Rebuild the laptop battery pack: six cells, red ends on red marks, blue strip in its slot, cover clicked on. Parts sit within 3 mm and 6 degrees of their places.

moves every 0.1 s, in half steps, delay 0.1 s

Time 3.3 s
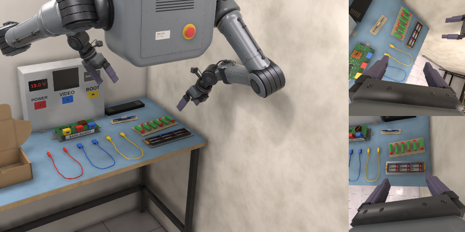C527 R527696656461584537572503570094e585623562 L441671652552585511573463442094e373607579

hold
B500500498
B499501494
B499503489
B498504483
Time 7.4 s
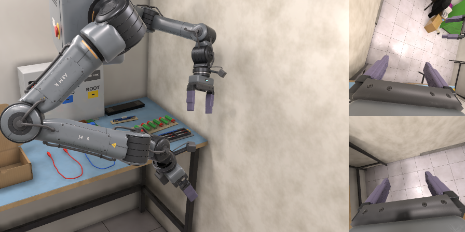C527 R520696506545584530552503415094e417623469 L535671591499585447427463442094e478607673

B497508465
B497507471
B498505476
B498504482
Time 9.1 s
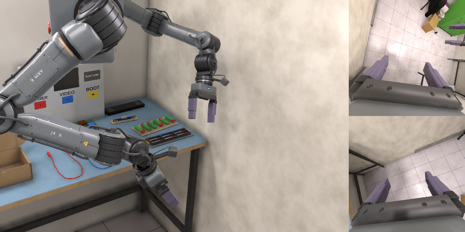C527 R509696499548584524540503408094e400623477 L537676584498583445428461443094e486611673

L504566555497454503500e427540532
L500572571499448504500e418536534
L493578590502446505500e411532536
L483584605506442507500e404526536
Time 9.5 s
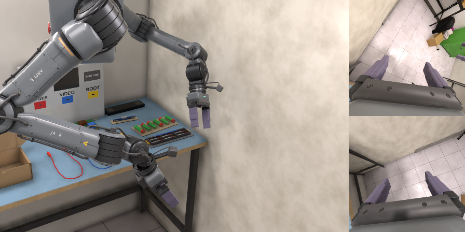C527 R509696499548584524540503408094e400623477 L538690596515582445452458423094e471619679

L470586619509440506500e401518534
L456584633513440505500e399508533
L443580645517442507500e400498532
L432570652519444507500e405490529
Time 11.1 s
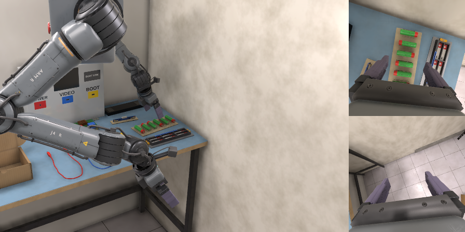C527 R509696499548584524540503408094e400623477 L489725692531591527565500424094e414608698

L501502498
hold
hold
L501506503
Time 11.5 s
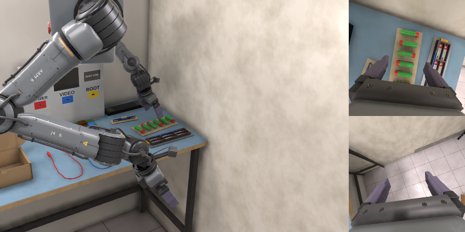C527 R509696499548584524540503408094e400623477 L489725692531591527565500424094e414608698

L505514504
L509526506
L512536509
L513540511
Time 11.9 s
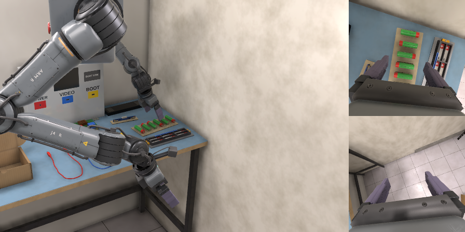C527 R509696499548584524540503408094e400623477 L490728693531591527565500424094e415611696

L515538512
L513536511
L510530508500500500464
L507520505
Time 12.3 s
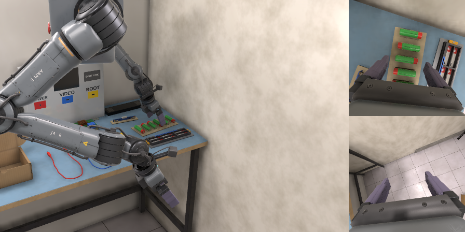C527 R509696499548584524540503408094e400623477 L493737695531591527565500424094e418618692

L503512503
hold
hold
hold
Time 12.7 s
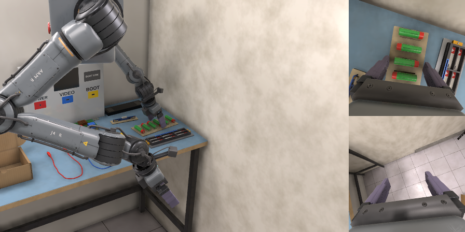C527 R509696499548584524540503408094e400623477 L494740696531591527565500424083e420621691

hold
hold
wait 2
L500488500500500500490
L503474499500496500500
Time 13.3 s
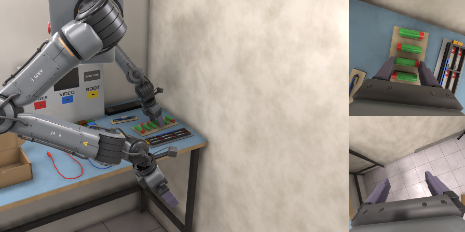C527 R509696499548584524540503408094e400623477 L494740696531591527565500424064e420620691

L510458495496486499500
L520450486491472496500
L537456478482452491500
L551468468477434487500
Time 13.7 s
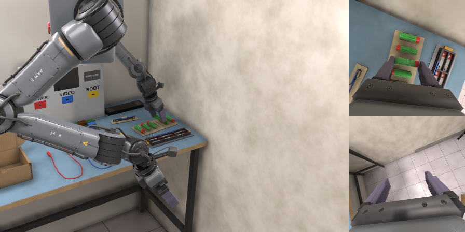C527 R509696499548584524540503408094e400623477 L496732695530592527573497432064e418617693

L560480463474424485500
L561488464474420485500
L559498465475418492500
L554508465477418504500e558580417
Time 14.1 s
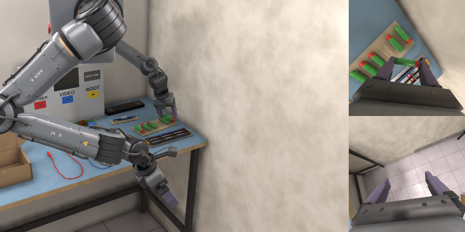C527 R509696499548584524540503408094e400623477 L509727688525593525596479483064e422626686

L549516468481422516500e587578403
L540520470483430526500
L527520474488448525500
L518520481492466520500
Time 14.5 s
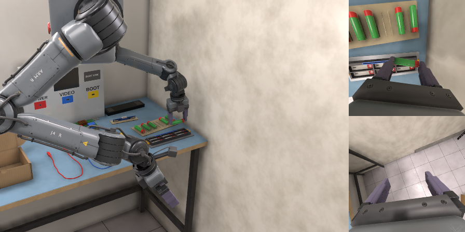C527 R509696499548584524540503408094e400623477 L519730681502598519590490542064e440642667

L506518491497482512500
L503512499
hold
hold
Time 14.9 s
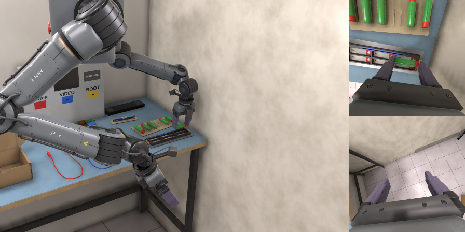C527 R509696499548584524540503408094e400623477 L521733678490598514582500557064e451643661

hold
hold
hold
L500506500
L500512500
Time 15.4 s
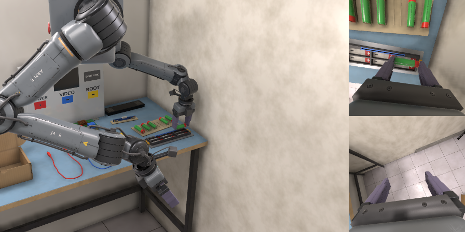C527 R509696499548584524540503408094e400623477 L521734678490598515582500557064e451643661

L499516497
L498520499
L500520500
L502516501
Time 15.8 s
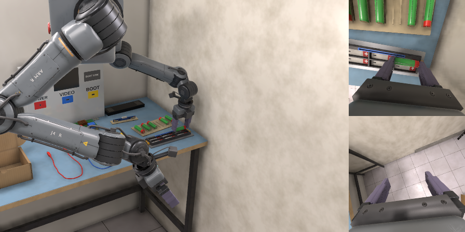C527 R509696499548584524540503408094e400623477 L521737678490598515582500557064e452642661

L500512500
L500512500498500499510
L500506500498500499508
L500502500
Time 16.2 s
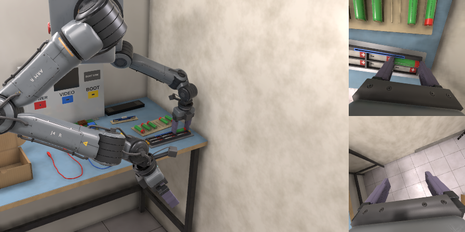C527 R509696499548584524540503408094e400623477 L521739678490598514583500556064e453642661

L500500500
hold
hold
hold
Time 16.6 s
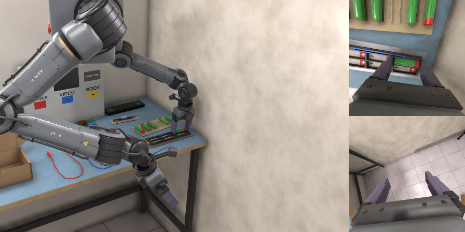C527 R509696499548584524540503408094e400623477 L521739678490599514583500557072e453642661

hold
L500490500500498500500
L500478500501496498510
L496468505503488488500
L489462513502476477500
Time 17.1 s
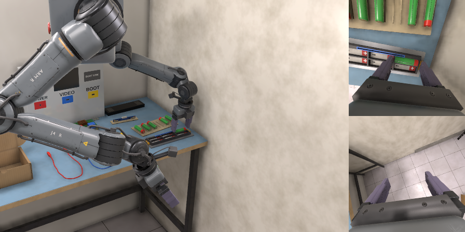C527 R509696499548584524540503408094e400623477 L522736678492599514581498559072e452642661

L479466520504458463500
L476472527506444453500
L471480530501436453500
L468482533498430456500
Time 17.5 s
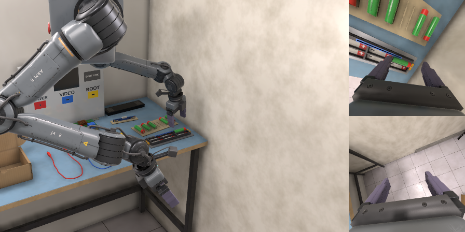C527 R509696499548584524540503408094e400623477 L517729683515597519552476582082e431644664

L465488536493426463500
L460494536488424470500
L456502535484420474500
L456508535482422476500
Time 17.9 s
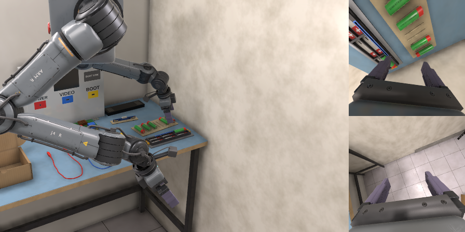C527 R509696499548584524540503408094e400623477 L509726691527593526492475597082e413645658

L459516533482426476500
L464518531483432476500
L473520524486450480500
L485520518492468486500
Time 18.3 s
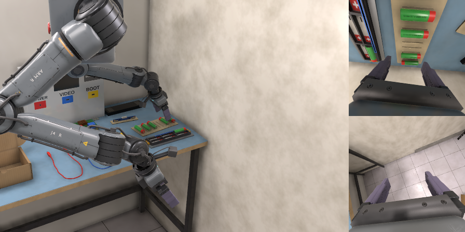C527 R509696499548584524540503408094e400623477 L500730698529591528440495579082e408649645

L496514511497484492500
L502508505499496497500
L504504501
L502502501
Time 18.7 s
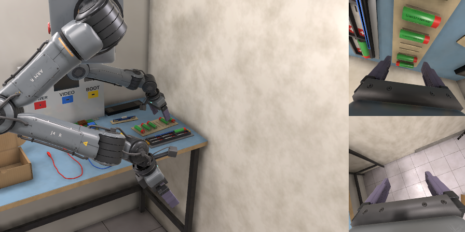C527 R509696499548584524540503408094e400623477 L499733700531591529431500573082e409650641

hold
hold
hold
L503508503500502500500
L506518507500504500500
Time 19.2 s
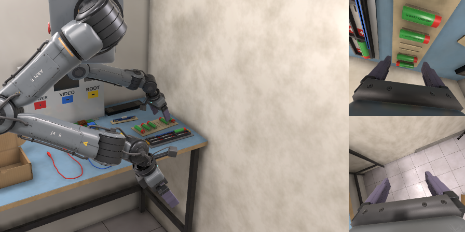C527 R509696499548584524540503408094e400623477 L499733700531591529432500573082e409650642

L509526510500506500500
L509528510500508500476
L508522507
L504512506
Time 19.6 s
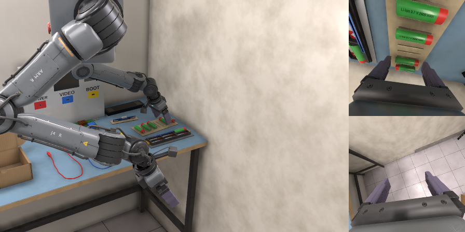C527 R509696499548584524540503408094e400623477 L501739702532591528435500576082e413650644

hold
L500502500
hold
hold
L500490500
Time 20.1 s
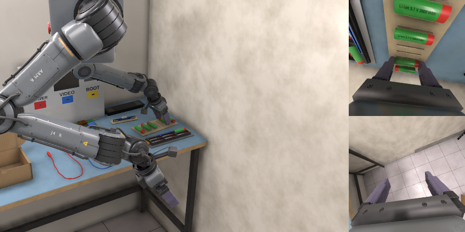C527 R509696499548584524540503408094e400623477 L501740702532590528435500576064e414650645

L501476498499502502490
L507460494502510505500
L514452486507522509500
L525456473513542516500
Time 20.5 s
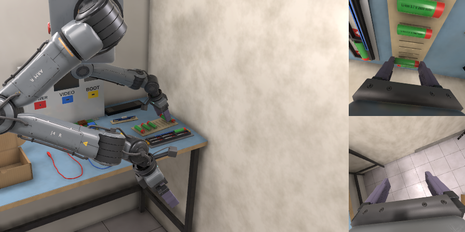C527 R509696499548584524540503408094e400623477 L502733701531591527440497580064e413650645

L535468460519562523500
L543476455520572525500
L545484451520578525500
L546494449518580526500
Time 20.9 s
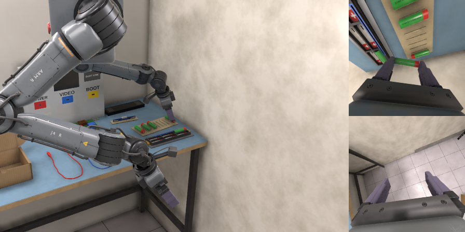C527 R509696499548584524540503408094e400623477 L510727693528592526485478596064e413647654

L542500448514580529500
L539506449508576535500
L536512452503570542500
L532518457499564547500
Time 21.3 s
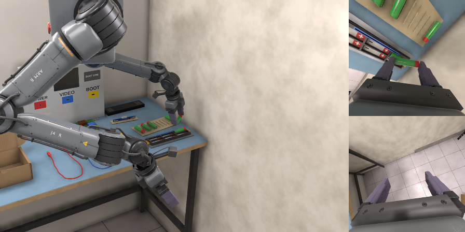C527 R509696499548584524540503408094e400623477 L519727682518596520548474584064e424644663

L525518463496556550500
L516518470495542541500
L511518478496528526500
L502516490499512513500
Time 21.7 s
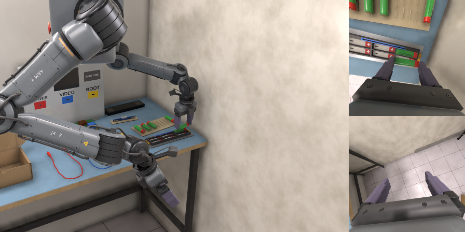C527 R510696499548584524540503408094e400623477 L524731674493599514581497559064e449644660

L501510498
L500506500500500500500
hold
hold
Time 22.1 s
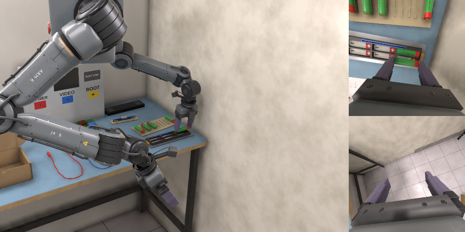C527 R509696499548584524540503408094e400623477 L524733673490598515583500556064e454643660

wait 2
L500506500
L500512500
L502516501
L502518501
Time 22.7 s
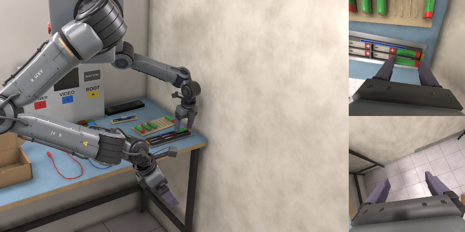C527 R509696499548584524540503408094e400623477 L524735674490598515582500557064e454642660

L500520500
L500518500
L500514500
L501510498500500500510
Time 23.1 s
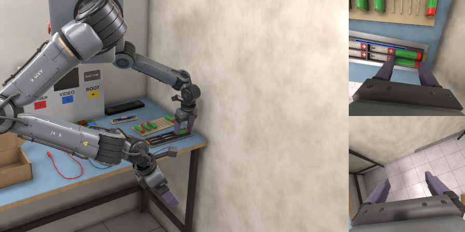C527 R509696499548584524540503408094e400623477 L524739674490598515583500557064e456642660

L501506498501500498508
L501504498
L500502500
hold
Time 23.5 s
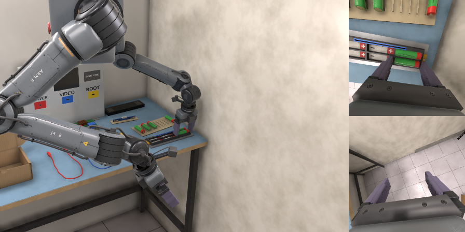C527 R509696499548584524540503408094e400623477 L525739673490598515583500556072e456642660

hold
hold
hold
L500488500
L497478501499496497510
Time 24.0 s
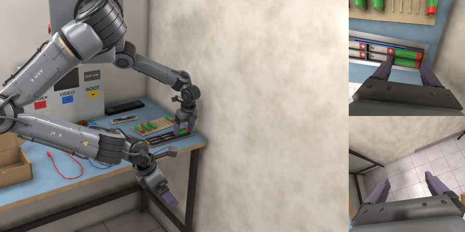C527 R509696499548584524540503408094e400623477 L525739673490598515583500556072e456642660

L489468502500486489500
L477462504502476477500
L458466507503460465500
L446474513502444456500
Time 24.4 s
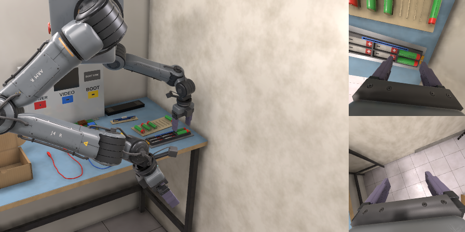C527 R509696499548584524540503408094e400623477 L521732674501599515573489567076e446644661

L435478513499434454500e346494504
L430480514496428455500e355486491
L424488513492424465500
L417494515488422472500
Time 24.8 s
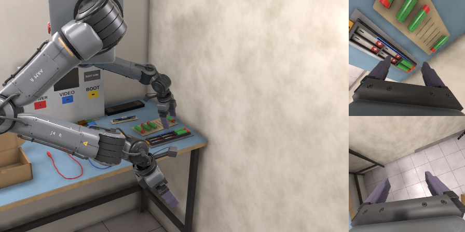C527 R509696499548584524540503408094e400623477 L507727677523595521524474593082e414644661

L413500513485420477500
L412508515484420481500
L420514514482426480500
L427518512483432478500
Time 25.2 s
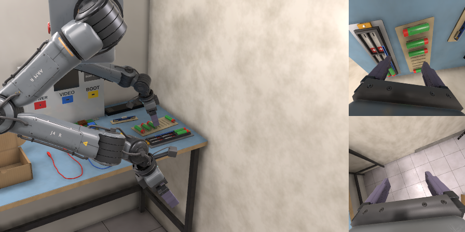C527 R509696499548584524540503408094e400623477 L488728680526593525462486592082e394642648

L446520511488450482500
L469520509492468488500
L489514506496484494500
L499510504
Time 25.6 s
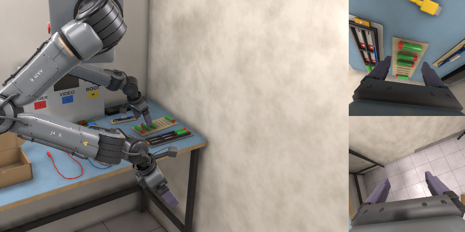C527 R509696499548584524540503408094e400623477 L477732682528592526433500574082e388642635

L502506501
hold
hold
L500500500
hold
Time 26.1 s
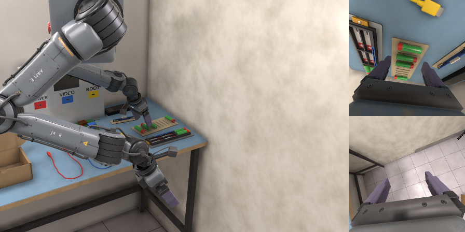C527 R509696499548584524540503408094e400623477 L478733682528592526433500574082e388642634

hold
L503508503
L507518505501502498500
L510526508501504498500
L510530508502504501476
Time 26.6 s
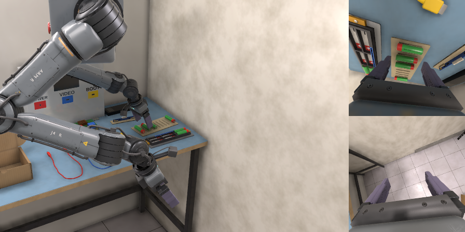C527 R509696499548584524540503408094e400623477 L479735683529592526433500575082e389643635

L508522507
L505512504500502500500
L502506501
hold
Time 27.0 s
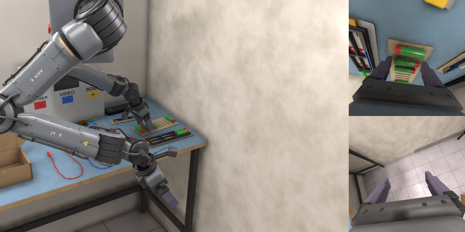C527 R509696499548584524540503408094e400623477 L480740684529592525435500576071e393644637

L500500500
hold
hold
L500500500500500500490
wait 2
L500488500
L500476500500502500500
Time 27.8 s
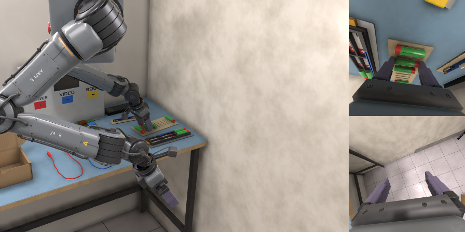C527 R509696499548584524540503408094e400623477 L480739684529592525435500576064e393644637

L502462494503510503500
L508454486507524509500
L515458474512544518500
L519468467517560524500
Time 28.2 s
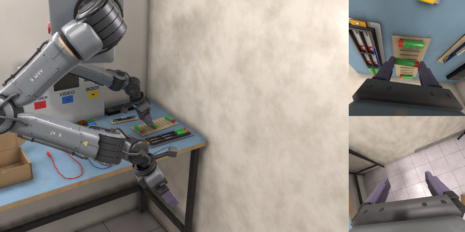C527 R509696499548584524540503408094e400623477 L481731682528593525446494584064e389642638

L524478460518572524500
L526486456519578523500
L526492454517580524500
L525500454511578526500
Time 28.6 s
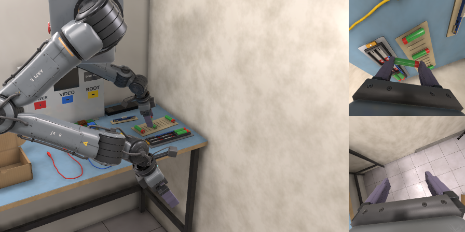C527 R509696499548584524540503408094e400623477 L486726673524594524501475597064e390638653

L524506456507576533500
L519512458502572539500
L515516461498566544500
L511520466497558546500
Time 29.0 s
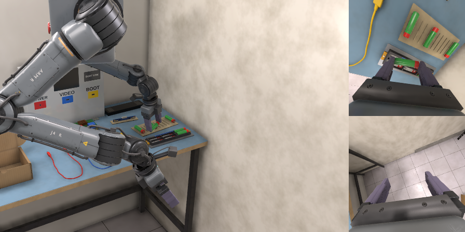C527 R509696499548584524540503408094e400623477 L491728663511598517560480578064e402640661

L508520473496542537500
L505518481497526525500
L501516492499512514500
L501512498
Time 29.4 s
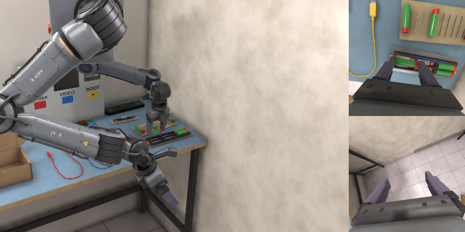C527 R509696499548584524540503408094e400623477 L493732658491599515582499557064e419648653

hold
hold
hold
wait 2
L498506499
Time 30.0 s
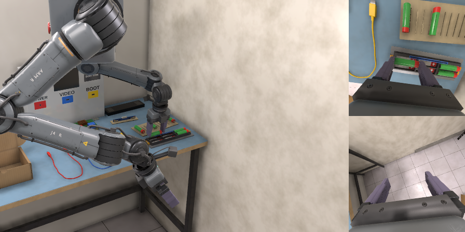C527 R509696499548584524540503408094e400623477 L493733658490598514582500557064e421648653

L499514497
L499518497
L500518500
L500518500
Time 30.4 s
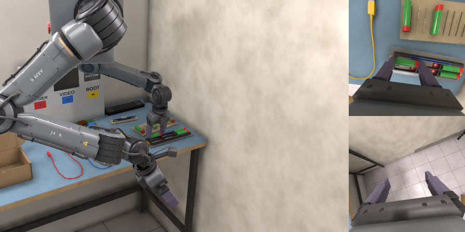C527 R509696499548584524540503408094e400623477 L493736658490598515582500557064e421648655

L500518500
L500514500
L498512499500500500510
L498508499500502500508
